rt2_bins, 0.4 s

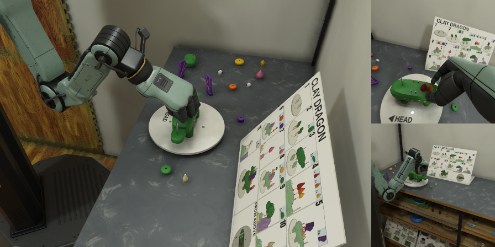R 470 -353 118, 25 23 -94, 66 -75 0, 15, tips 19 32 148, 20 80 150, 8 52 88, -13 48 80. Base. Camera 251 -992 715, 24 68 -69, 94 -34 -1

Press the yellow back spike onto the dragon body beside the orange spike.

0 132 131 149 128 128 129 222 128 128 128 128 128 128 129 128 129 128 128 128 128 128 128
